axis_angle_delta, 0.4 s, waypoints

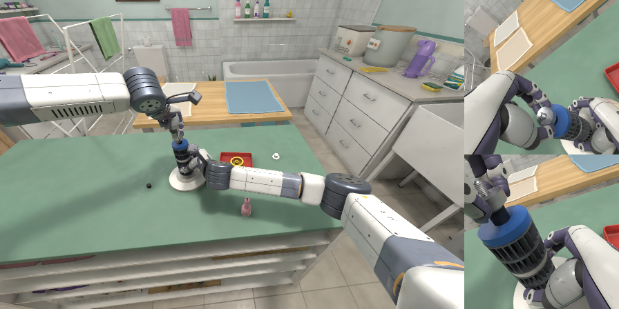R 618 123 909, 27 78 -57, 94 -33 0, 49, tips 16 13 124, 24 77 125, 7 77 125, -10 43 56, -22 42 51. L 618 128 1039, 0 0 -100, -100 0 0, 21, tips 16 -28 125, 24 -64 126, 6 -63 125, -10 -40 64, -21 -39 58. Base. Camera 132 -8 1387, 74 -6 -67, -9 -100 0

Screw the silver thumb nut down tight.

right position: 0.0 0.0 -0.3; rotation: -0.84 0.49 -0.22 0.3; gripper: 3.4; thumb: -0.1 2.3 -0.4; index: -0.1 -1.1 -0.2; middle: -0.1 -1.1 -0.3; ring: 0.0 0.0 0.0; little: 0.1 -0.1 0.1
left position: 0.0 0.0 0.0; rotation: 0.00 0.00 -1.00 41.4; gripper: 0.5; thumb: 0.2 -3.0 -1.1; index: -0.3 1.9 -0.7; middle: -0.1 1.4 -0.7; ring: 0.0 0.0 -0.4; little: 0.1 -0.1 -0.4
base: 0.0 0.0 0.0
